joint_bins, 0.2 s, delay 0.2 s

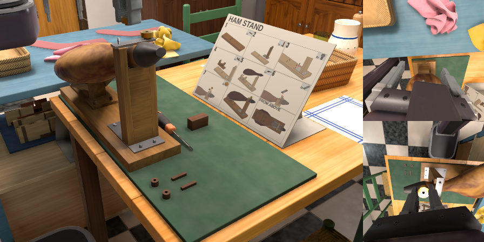R joints 16 -8 30 127 -2 32 -30, 289 -258 1136, -1 -1 -100, -26 97 -1, 27. L joints 28 19 35 112 -1 14 48, 325 332 1017, 0 0 -100, 97 -24 0, 94. Torso joints 858. Base. Camera -22 -930 1310, 47 73 -50, 84 -55 -1

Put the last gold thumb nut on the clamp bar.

115 128 130 129 126 124 143 0 128 128 128 128 128 128 128 254 128 128 128 128
